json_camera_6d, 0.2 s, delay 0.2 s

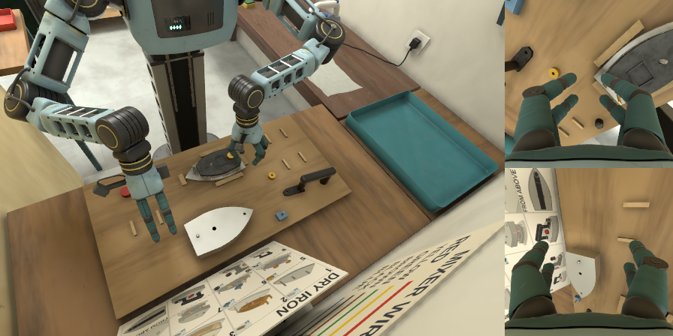R -222 110 583, 7 83 56, -51 -45 73, 112, tips 19 -64 131, 19 64 131, -19 64 131, -19 -64 131. L -13 -37 764, 1 65 76, -97 -19 17, 33, tips 18 24 131, 19 -25 131, -19 -25 131, -19 25 131. Base. Camera 1507, 13 -54 -83
{"right": {"position": [-0.222, 0.110, 0.583], "rotation": [-0.858, 0.339, -0.387, -0.508, -0.450, 0.734], "gripper": 0.112, "thumb": [0.019, -0.064, 0.131], "index": [0.019, 0.064, 0.131], "middle": [-0.019, 0.064, 0.131], "ring": [-0.019, -0.064, 0.131]}, "left": {"position": [-0.013, -0.037, 0.764], "rotation": [-0.252, 0.739, -0.625, -0.968, -0.186, 0.169], "gripper": 0.033, "thumb": [0.018, 0.024, 0.131], "index": [0.019, -0.025, 0.131], "middle": [-0.019, -0.025, 0.131], "ring": [-0.019, 0.025, 0.131]}, "base": [0.000, 0.000, 0.000]}

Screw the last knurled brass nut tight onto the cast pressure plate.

{"right": {"position": [-0.221, 0.110, 0.583], "rotation": [-0.858, 0.338, -0.387, -0.509, -0.450, 0.734], "gripper": 0.111, "thumb": [0.019, -0.064, 0.131], "index": [0.019, 0.064, 0.131], "middle": [-0.019, 0.064, 0.131], "ring": [-0.019, -0.064, 0.131]}, "left": {"position": [0.010, -0.023, 0.761], "rotation": [0.573, 0.618, -0.538, -0.817, 0.378, -0.436], "gripper": 0.032, "thumb": [0.018, 0.025, 0.131], "index": [0.019, -0.024, 0.131], "middle": [-0.019, -0.025, 0.131], "ring": [-0.019, 0.025, 0.131]}, "base": [0.000, 0.000, 0.000]}
